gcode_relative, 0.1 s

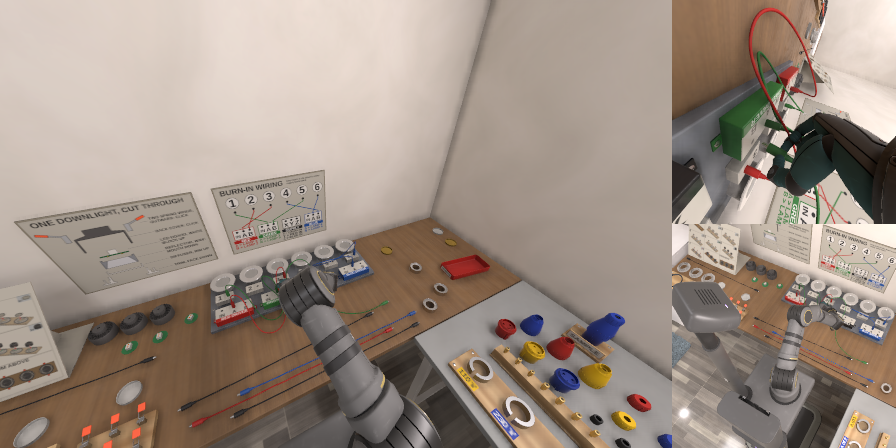R 638 53 79, 87 4 -50, 0 100 7, 1, tips 16 28 90, 16 47 91, 5 38 52. Base. Camera 20 122 756, 75 -34 -57, -42 -91 0

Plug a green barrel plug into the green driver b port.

G91 G1 X-0.1 Y-0.4 Z-3.2 A-1.3 B-0.5 C0.0 S0.0
